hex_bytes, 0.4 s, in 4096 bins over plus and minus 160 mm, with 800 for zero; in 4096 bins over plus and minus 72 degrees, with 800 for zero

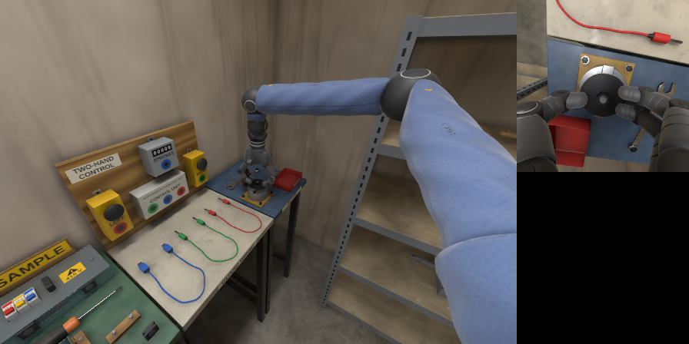R -4 508 729, 0 100 0, -89 0 45, 43, tips 0 -34 159, 15 32 160, -15 31 160. Base. Head -13 31. Camera 583, 0 52 85, 100 0 0

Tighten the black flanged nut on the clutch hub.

80D8018037FE7FBC6BAE680080C802800800800800810805800800800800800
